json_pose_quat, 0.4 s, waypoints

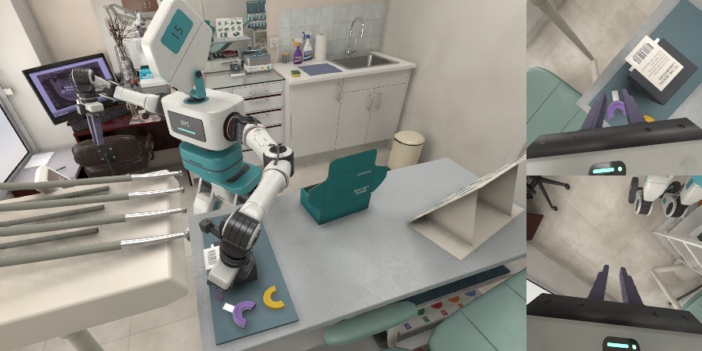R 353 -330 217, 16 -1 -99, 6 100 0, 26. L 525 513 96, 5 -29 -96, -98 -18 0, 37. Base. Camera 790 858 742, -65 -49 -58, -58 82 -4
{"right": {"position": [0.353, -0.330, 0.217], "rotation": [0.080, 0.028, 0.996, -0.003], "gripper": 0.026}, "left": {"position": [0.525, 0.513, 0.096], "rotation": [0.096, 0.759, -0.634, 0.114], "gripper": 0.037}, "base": [0.000, 0.000, 0.000]}

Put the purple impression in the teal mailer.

{"left": {"position": [0.527, 0.511, 0.021], "rotation": [0.094, 0.764, -0.628, 0.115]}}
